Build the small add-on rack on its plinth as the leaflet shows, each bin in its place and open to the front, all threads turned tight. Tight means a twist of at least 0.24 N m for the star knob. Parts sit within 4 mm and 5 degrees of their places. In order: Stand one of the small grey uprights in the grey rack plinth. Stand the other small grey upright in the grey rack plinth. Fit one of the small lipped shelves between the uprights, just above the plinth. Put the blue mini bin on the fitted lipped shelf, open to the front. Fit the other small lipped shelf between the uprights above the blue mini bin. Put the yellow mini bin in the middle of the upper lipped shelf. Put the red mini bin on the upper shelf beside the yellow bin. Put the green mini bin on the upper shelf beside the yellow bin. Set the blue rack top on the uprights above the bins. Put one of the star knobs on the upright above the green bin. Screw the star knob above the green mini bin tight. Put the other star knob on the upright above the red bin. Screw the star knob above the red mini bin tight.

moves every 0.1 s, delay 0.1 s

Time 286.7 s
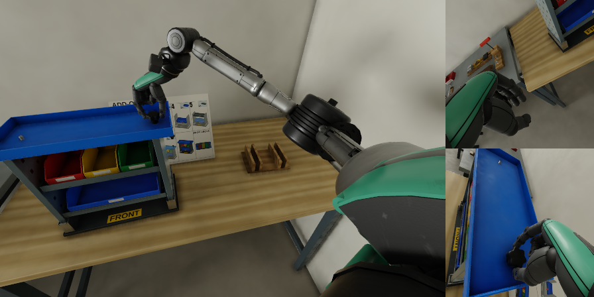C539 R456571373495600499403496524018t506523625i522567626m506545569r490542562l478541556e552552333 L361584251501600497536497407022t515472625i522435625m504435625r487435621l472433609e405574165 E466538

hold
Rt504501499i497501499
Rt502498499i498504499
Rt500498500i500504500
Rt494499500i507502500
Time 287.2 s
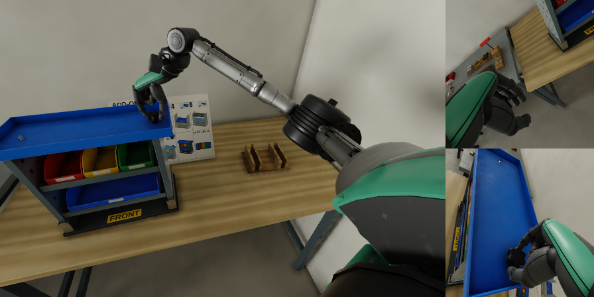C539 R456571373495600499403496524022t515521624i514571625m507545569r490542562l478541556e552552333 L361584251501600497536497407022t515472625i522435625m504435625r487435621l472433609e405574165 E466538

R500500500t486502500i513498500
Rt483507500i517493500
Rt486510500i513491500
Rt496510499i505490499
Rt505513499i496488498
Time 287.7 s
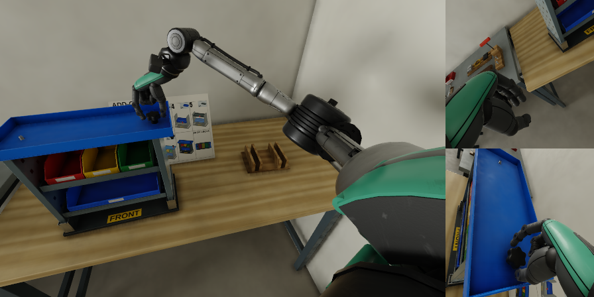C539 R456571374495600499403496524016t498525625i532567626m506545569r490542562l478541556e552552333 L361584251501600497536497407022t515472625i522435625m504435625r487435621l472433609e405574165 E466538

Rt511514498i492486496
Rt512509500i493489497
Ri493490497
Rt513508499i493490497
Rt514509498i492490496
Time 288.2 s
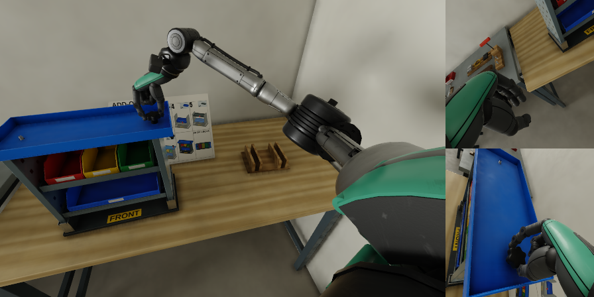C539 R456571374495600499403495524009t499530624i531562625m506545569r490542562l478541556e552552333 L361584251501600497536497407022t515472625i522435625m504435625r487435621l472433609e405574165 E466538

Rt514510497i491490496
Rt514511497i491490496
Rt514513497i492488496
Rt513515496i494487496
Rt511516496
